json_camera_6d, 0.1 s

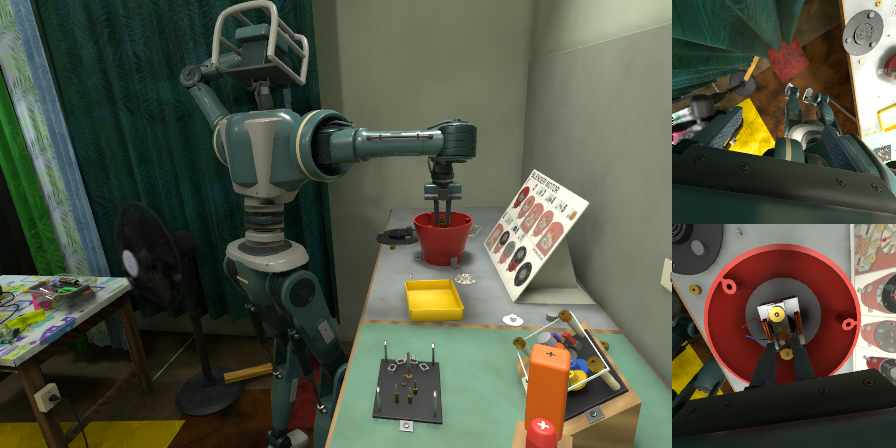R 340 -12 1260, 7 95 31, 98 -1 -22, 22. L -211 -424 1439, 8 95 30, 68 17 -71, 110. Base. Camera 541, -8 -95 -30
{"right": {"position": [0.340, -0.012, 1.260], "rotation": [0.204, -0.314, 0.927, 0.976, -0.006, -0.216], "gripper": 0.022}, "left": {"position": [-0.211, -0.424, 1.439], "rotation": [0.726, -0.265, 0.635, 0.683, 0.170, -0.710], "gripper": 0.110}, "base": [0.000, 0.000, 0.000]}

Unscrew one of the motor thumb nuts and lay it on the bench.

{"right": {"position": [0.343, -0.009, 1.249], "rotation": [0.203, -0.315, 0.927, 0.977, -0.003, -0.215], "gripper": 0.022}, "left": {"position": [-0.211, -0.424, 1.439], "rotation": [0.726, -0.266, 0.635, 0.683, 0.170, -0.710], "gripper": 0.110}, "base": [0.000, 0.000, 0.000]}
